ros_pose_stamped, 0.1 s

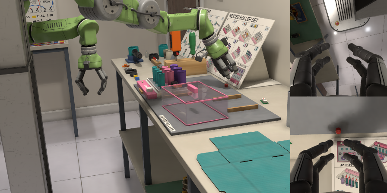R 685 112 850, 49 -1 -87, 0 100 -1, 22, tips 18 -19 147, 18 19 147, -18 19 147, -18 -19 147. L 141 183 821, 0 0 -100, -96 26 0, 40, tips 18 28 147, 18 -28 147, -18 -28 147, -18 28 147. Base. Camera 51 -1343 1245, 18 94 -29, 98 -21 -6
right_pose: {position: {x: 0.6851, y: 0.1120, z: 0.8495}, orientation: {x: 0.002, y: 0.967, z: -0.003, w: 0.253}}
right_gripper: {position: 0.0216}
right_thumb: {thumb_x: 0.0182, thumb_y: -0.0189, thumb_z: 0.1466}
right_index: {index_x: 0.0184, index_y: 0.0187, index_z: 0.1468}
right_middle: {middle_x: -0.0184, middle_y: 0.0189, middle_z: 0.1465}
right_ring: {ring_x: -0.0184, ring_y: -0.0187, ring_z: 0.1466}
left_pose: {position: {x: 0.1407, y: 0.1829, z: 0.8211}, orientation: {x: 0.607, y: -0.795, z: 0.001, w: 0.001}}
left_gripper: {position: 0.0403}
left_thumb: {thumb_x: 0.0183, thumb_y: 0.0284, thumb_z: 0.1469}
left_index: {index_x: 0.0184, index_y: -0.0279, index_z: 0.1471}
left_middle: {middle_x: -0.0184, middle_y: -0.0278, middle_z: 0.1466}
left_ring: {ring_x: -0.0184, ring_y: 0.0281, ring_z: 0.1467}
base: {forward: 0.0000, left: 0.0000, turn_left: 0.000}

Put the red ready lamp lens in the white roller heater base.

right_pose: {position: {x: 0.6845, y: 0.1120, z: 0.8403}, orientation: {x: 0.001, y: 0.966, z: -0.002, w: 0.258}}
right_thumb: {thumb_x: 0.0182, thumb_y: -0.0186, thumb_z: 0.1466}
right_index: {index_x: 0.0184, index_y: 0.0195, index_z: 0.1468}
right_middle: {middle_x: -0.0184, middle_y: 0.0195, middle_z: 0.1471}
right_ring: {ring_x: -0.0184, ring_y: -0.0191, ring_z: 0.1465}
left_pose: {position: {x: 0.1403, y: 0.1827, z: 0.8211}, orientation: {x: 0.607, y: -0.795, z: 0.001, w: 0.001}}
left_gripper: {position: 0.0404}
left_thumb: {thumb_x: 0.0183, thumb_y: 0.0289, thumb_z: 0.1468}
left_index: {index_x: 0.0184, index_y: -0.0287, index_z: 0.1470}
left_middle: {middle_x: -0.0184, middle_y: -0.0279, middle_z: 0.1465}
left_ring: {ring_x: -0.0184, ring_y: 0.0279, ring_z: 0.1469}
base: {forward: -0.0001, left: -0.0001, turn_left: 0.000}
